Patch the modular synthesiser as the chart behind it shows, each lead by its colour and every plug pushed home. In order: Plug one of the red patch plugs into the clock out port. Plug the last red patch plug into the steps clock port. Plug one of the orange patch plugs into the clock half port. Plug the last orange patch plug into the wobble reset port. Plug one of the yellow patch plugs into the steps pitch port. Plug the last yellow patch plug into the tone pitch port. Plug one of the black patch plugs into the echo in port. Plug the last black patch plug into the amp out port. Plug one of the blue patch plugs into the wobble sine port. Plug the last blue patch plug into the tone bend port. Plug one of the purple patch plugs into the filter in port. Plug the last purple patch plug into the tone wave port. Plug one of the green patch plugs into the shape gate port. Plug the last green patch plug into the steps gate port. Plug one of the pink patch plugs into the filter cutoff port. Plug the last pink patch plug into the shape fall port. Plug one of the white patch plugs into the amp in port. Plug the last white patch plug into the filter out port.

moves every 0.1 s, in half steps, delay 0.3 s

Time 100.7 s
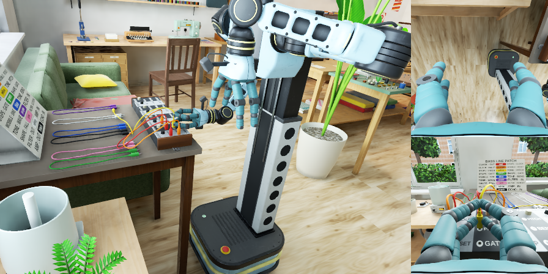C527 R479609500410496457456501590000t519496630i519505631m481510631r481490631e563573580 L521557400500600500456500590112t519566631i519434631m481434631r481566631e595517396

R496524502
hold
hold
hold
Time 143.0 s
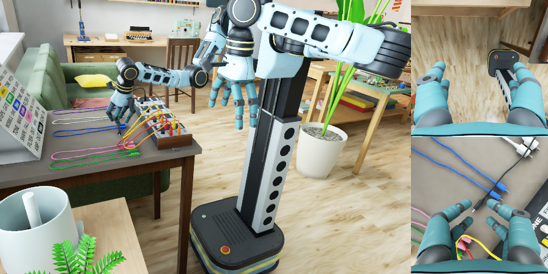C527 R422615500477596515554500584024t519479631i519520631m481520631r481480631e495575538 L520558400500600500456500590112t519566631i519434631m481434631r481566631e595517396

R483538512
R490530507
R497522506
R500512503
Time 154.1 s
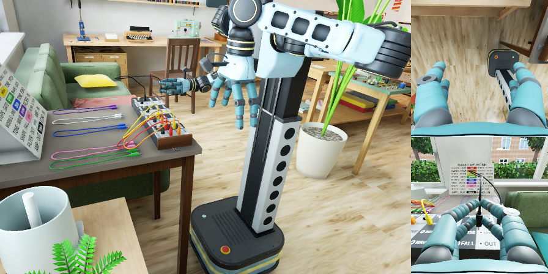C527 R456599566410499455455500590000t519493632i519508632m481510630r481488630e569557600 L520558400500600500456500590112t519566631i519434631m481434631r481566631e595517396

hold
hold
hold
hold
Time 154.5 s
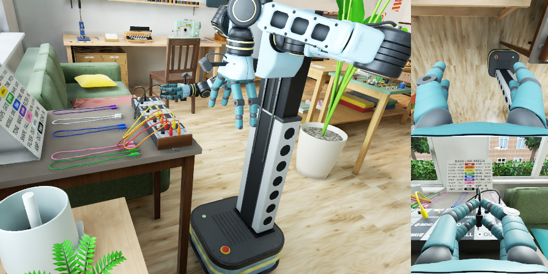C527 R456604567410500457457500590000t518493632i519508632m481510630r481488630e568560597 L520558400500600500456500590112t519566631i519434631m481434631r481566631e595517396

hold
hold
hold
R501504501500500503500
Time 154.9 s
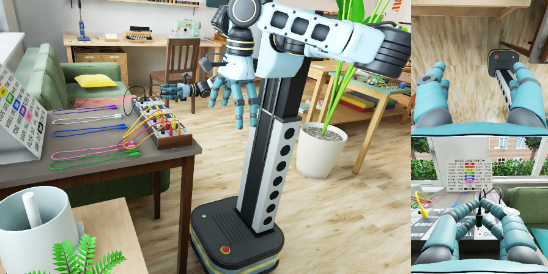C527 R456604567410500457457500590000t518493632i519508632m481510630r481488630e568560597 L520558400500600500456500590112t519566631i519434631m481434631r481566631e595517396

R503508503500500508500
R503512503502500513500
R502514504502500515500
R502516504503500511500
R500516503
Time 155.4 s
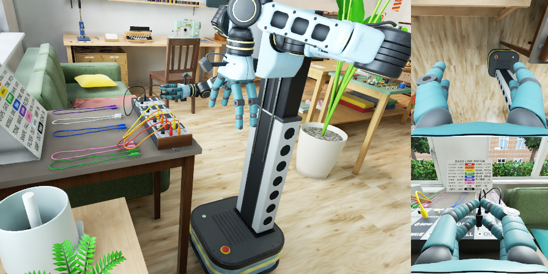C527 R457605567410499457457499590000t518493632i519508632m481510630r481488630e568561597 L520558400500600500456500590112t519566631i519434631m481434631r481566631e595517396

R500516503
R500514503e495510490
R501516501
R501512501
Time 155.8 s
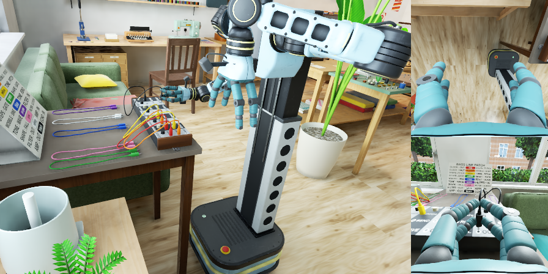C527 R457607567410493457457495590000t518493632i519508632m481510630r481488630e566564594 L520558400500600500456500590112t519566631i519434631m481434631r481566631e595517396

R501508501t500522487i500468480m500474485r500527485
Rt500523487i500467479r500528485
Rt500524486i500466477m500472483r500529483
hold
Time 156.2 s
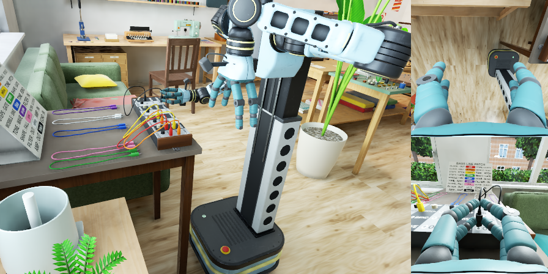C527 R457609567410493457457495590000t518493632i519508632m481510630r481488630e566565593 L520558400500600500456500590112t519566631i519434631m481434631r481566631e595517396

hold
R497504500t500521488i500469481m500475486r500526486
R493504499501500499500t500517491i500475486m500481490r500520490
Rt500514493i500479489m500486493r500516493
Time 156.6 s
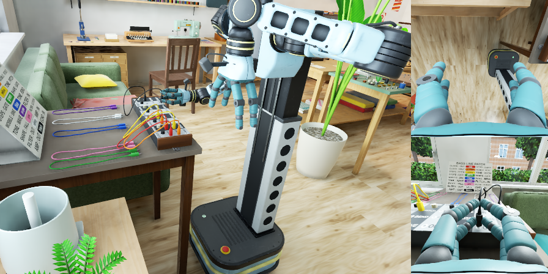C527 R457610567410493457457495590000t518493632i519508632m481510630r481488630e566566593 L520558400500600500456500590112t519566631i519434631m481434631r481566631e595517396

Rt500512494i500483492m500489495r500512495
Rt500511495i500485493m500491496r500510496
Rt500509496i500487494m500493497r500508497
Ri500488495m500494498r500507498
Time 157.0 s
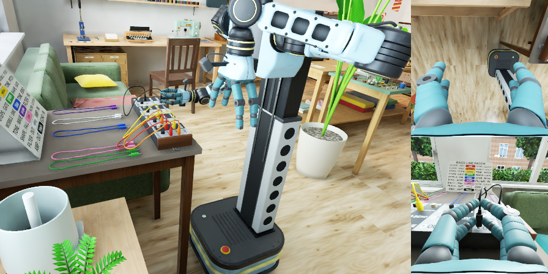C527 R456610567410493457457495590000t518493632i519508632m481511630r481488630e565566593 L521558400500600500456500590112t519566631i519434631m481434631r481566631e595517396

Rt500508497i500489496r500506498
Rt500517491i500476487m500481491r500520491
Rt500529481i500460469m500464476r500537475
Rt500539467i500450446m500453455r500548454
R497504500i500450445m500454454r500548453
R497508500m500454454
R497512500
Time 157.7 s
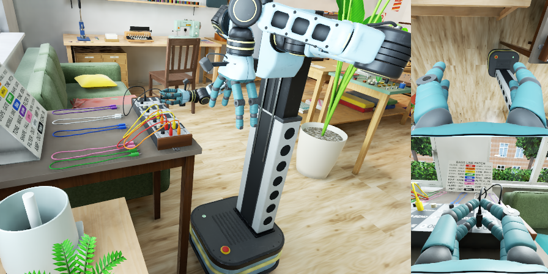C527 R456610567410494457457495590000t518493632i519508632m481510630r481488631e565566593 L521558400500600500456500590112t519566631i519434631m481434631r481566631e595517396

R497518500
R496520502i500453447
R496520502
Rt501536469
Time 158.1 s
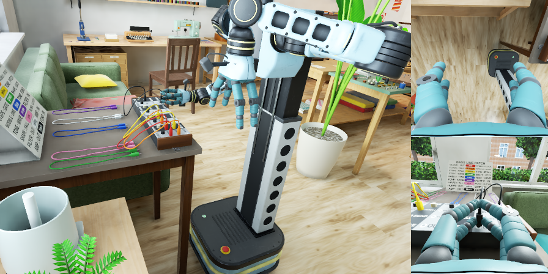C527 R456611567410494457457495590000t518495631i519505631m481510630r481489630e565566593 L521557400500600500456500590112t519566631i519434631m481434631r481566631e595517396

R496512502500500497500
hold
hold
R497510500500500500500t500536470i500454449m500454455r500546454
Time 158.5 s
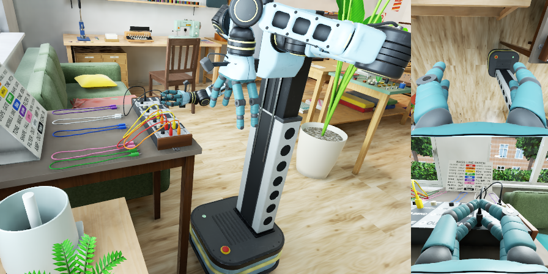C527 R457612567410493457457494590000t518495631i519505631m481510630r481489630e564567592 L521557400499600500456500590112t519566631i519434631m481434631r481566631e595517396

R499508501t500527480i500461465m500462469r500539468
R500506503t500506494i500486490m500484491r500517491
R500504503t500490500i500509499m500504500r500497500
R502502504t500488501i500513500m500507501r500494501
R504496504t500488502i500514502m500507502r500494501
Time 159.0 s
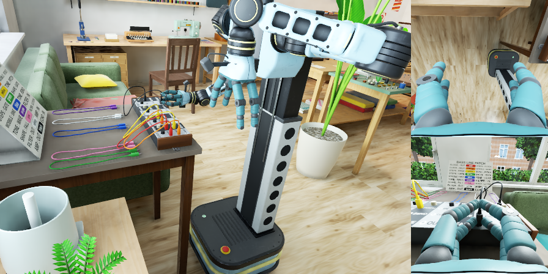C527 R457612567410493457457494590000t518495630i519505631m481510630r481489630e564567593 L521557400499600500456500590112t519566631i519434631m481434631r481566631e595517396

R510474507t500495501i500508501m500505501
R517448508502498504500i500502500m500502500r500498500
R514414499499498513500i500499500r500500499
R502392486498496517500m500499500r500501500
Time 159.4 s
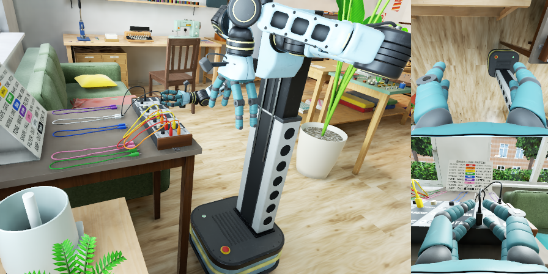C527 R457612567410493457457495590014t518484631i519515630m481515631r481484631e565567593 L520558400500600500456500590112t519566631i519434631m481434631r481566631e595517396

R477396454490504505500
R452418425484512485500
R434446403480520460500
R427466397481520441500
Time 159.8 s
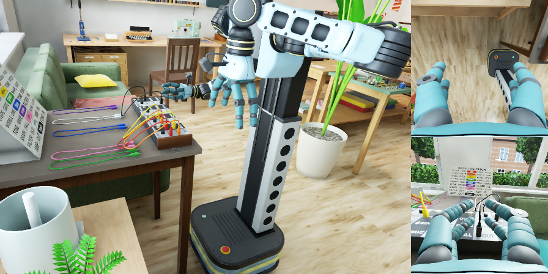C527 R459600567411489456456492590017t518483631i519517631m481517631r481483631e569561594 L520557400500600500456500590112t519566631i519434631m481434631r481566631e595517396

R427478397490512431500
R428486398499502428500e395570536
R433494402512490432500e345582555
R434500406523482434500
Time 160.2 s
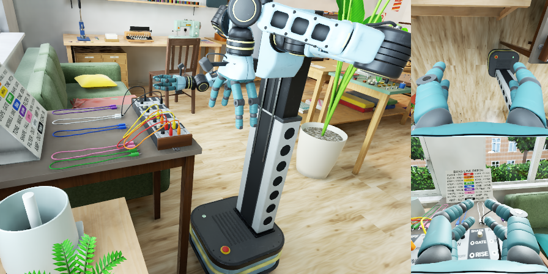C527 R449590553407501464465507593017t518483631i519516631m481517631r481483631e570563590 L520558400500600500456500590112t519566631i519434631m481434631r481566631e595517396

R439506410535474439500
R442510413542470443500
R448516421545472443500
R452522428546474445500
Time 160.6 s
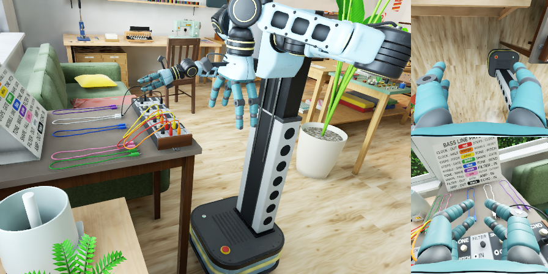C527 R437589536415537464469518593017t518483631i519516631m481517631r481483631e549576596 L520558400500600500456500590112t519566631i519434631m481434631r481566631e595517396

R457530438543480442500
R463536446542484440500
R469540457540490439500
R475544466537494439500
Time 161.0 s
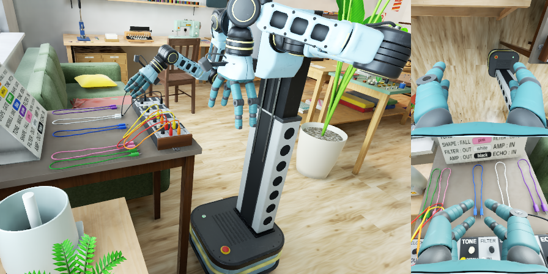C527 R428593522438571466458507591017t518483631i519516631m481517631r481483631e512583590 L520558400500600500456500590112t519566631i519434631m481434631r481566631e595517396

R478544474535500439500
R482544478532504442500
R485544481524504457500
R488544481515502475500
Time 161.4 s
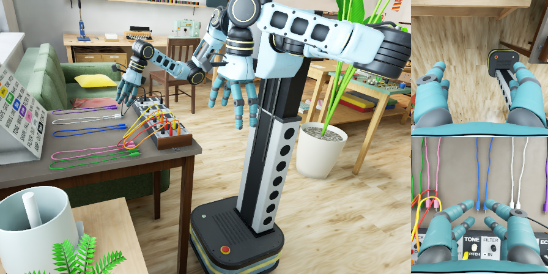C527 R423601514469593483453501588017t518483631i519516631m481517631r481483631e490579573 L520558400500600500456500590112t519566631i519434631m481434631r481566631e595517396

R492532488
hold
hold
hold
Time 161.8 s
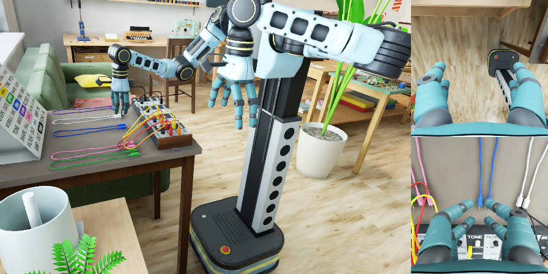C527 R420608510496600498455500589017t518483631i519516631m481517631r481483631e479572560 L520558400500600500456500590112t519566631i519434631m481434631r481566631e595517396

hold
R496522502499502499500m500499500r500501500
R490542499500502497500t500505498i500492497m500492497r500509497
R489558498t500501500i500499500m500499500r500502500
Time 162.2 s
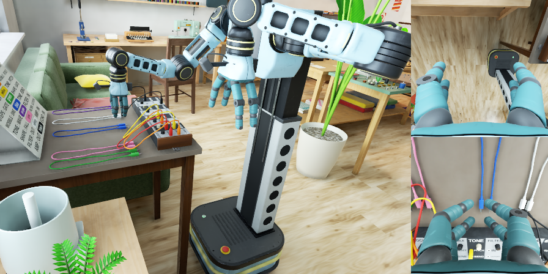C527 R420611509497600499455500589017t518483631i519516631m481517631r481483631e479571558 L520558400500600500456500590112t519566631i519434631m481434631r481566631e595517396

R489560498500502497500t500507498i500490496m500490496r500511496e493492490
R492558500t500498501i500502501m500502501r500498501
R496552502t500499501r500496501
R500546503m500505502r500494502
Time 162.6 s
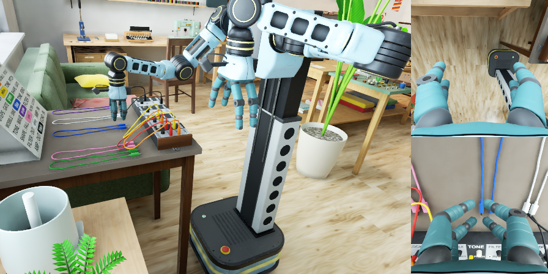C527 R418616508498600499456500590011t518486630i519513630m481513630r481488630e479571557 L520558400500600500456500590112t519566631i519434631m481434631r481566631e595517396

R501542501t500504500i500498501m500498501r500503501
R503530503m500501501r500504501
R500520503t500505500r500504500
Rt500504500i500496500m500501500r500505500
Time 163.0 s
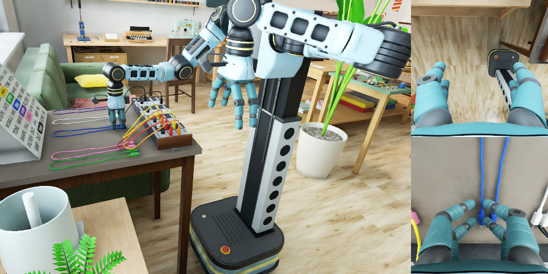C527 R417625508499600499456501590012t518485631i519514630m481514630r481486631e478571556 L520558400500600500456500590112t519566631i519434631m481434631r481566631e595517396

Rt500504500i500496500r500505500
Rt500505500i500496500m500501500
Rt500505500i500496500
Rt500505500i500495500r500499500
